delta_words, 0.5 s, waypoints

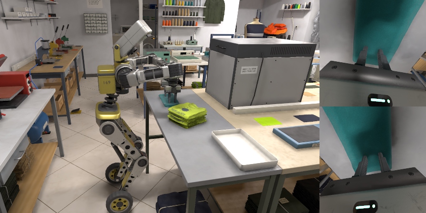R 102 571 1510, 0 100 0, 98 0 19, 32. L 76 570 1651, 0 100 0, -98 0 -19, 29. Base. Camera 1457, 1 38 93, 100 -2 0

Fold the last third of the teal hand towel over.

R down 4 ccw 2 close 3 L left 5 down 4 near 1 ccw 2
